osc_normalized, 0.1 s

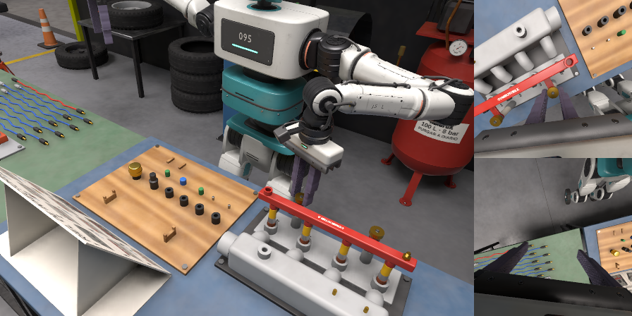R 349 -460 308, 0 0 -100, 26 97 0, 128. L 352 375 116, 0 0 -100, -20 -98 0, 28. Base. Camera 897 635 651, -61 -53 -60, -67 74 4

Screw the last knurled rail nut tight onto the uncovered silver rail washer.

[0.000, 0.000, 0.000, 0.000, 0.000, 0.000, -1.00, -0.002, 0.005, 0.000, 0.001, 0.000, -0.051, 1.00, 0.000, 0.000, 0.000]
